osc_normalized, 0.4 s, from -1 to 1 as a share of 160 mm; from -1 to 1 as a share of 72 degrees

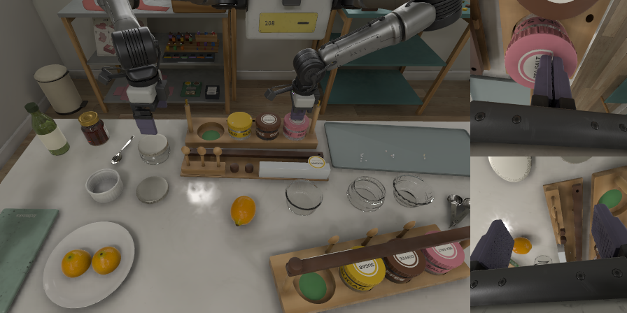R 599 -389 213, 0 0 -100, -100 5 0, 94. L 446 8 93, -7 -1 -100, -100 1 7, 0. Base. Camera 1133 -179 646, -68 -1 -74, -1 100 -1

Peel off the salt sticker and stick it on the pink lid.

[0.000, 0.000, 0.000, 0.000, 0.000, 0.000, -1.00, -0.002, 0.002, 0.022, 0.003, -0.028, 0.001, 1.00, 0.000, 0.000, 0.000]
